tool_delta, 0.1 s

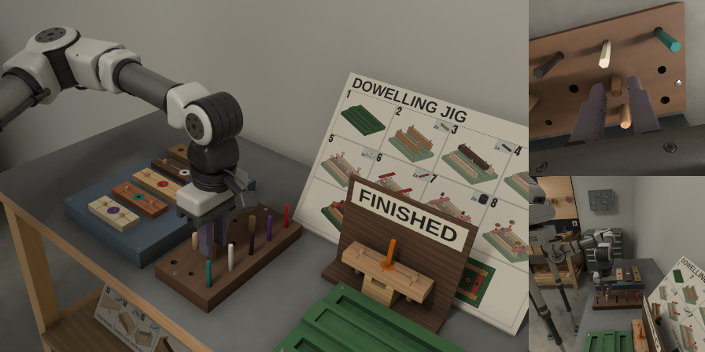R -56 538 632, -1 100 0, -63 0 -78, 23. Base. Camera 571, 3 54 84, 100 -5 0

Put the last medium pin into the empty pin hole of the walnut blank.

R500500500500500500477 B500500500
